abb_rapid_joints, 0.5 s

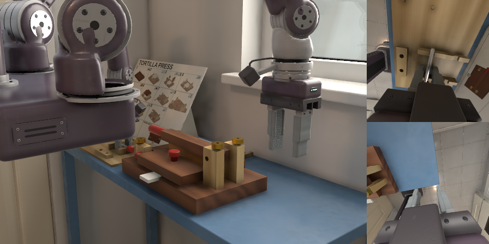R joints 26 11 37 105 -1 27 -25, 354 -331 190, 0 -1 -100, 0 -100 1, 44. L joints 24 37 47 87 -1 9 68, 368 327 30, 0 0 -100, 100 1 0, 25. Torso joints 762. Base. Camera -212 -791 409, 57 78 -24, 81 -59 -1
T_ROB_R: MoveAbsJ [25.7,11.4,36.8,105.2,-1.1,26.6,-24.5], vmax, fine, tool0;
T_ROB_R: g_MoveTo 43.9;
T_ROB_L: MoveAbsJ [24.1,36.6,47.2,86.6,-1.1,9.4,67.6], vmax, fine, tool0;
T_ROB_L: g_MoveTo 24.7;
Set_torso [762.0];
Set_base [0.0,0.0,0.0];

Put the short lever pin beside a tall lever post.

T_ROB_L: MoveAbsJ [24.0,36.0,47.1,87.0,-1.2,9.8,67.8], vmax, fine, tool0;
T_ROB_L: g_MoveTo 0.0;
Set_base [-0.1,0.1,0.0];
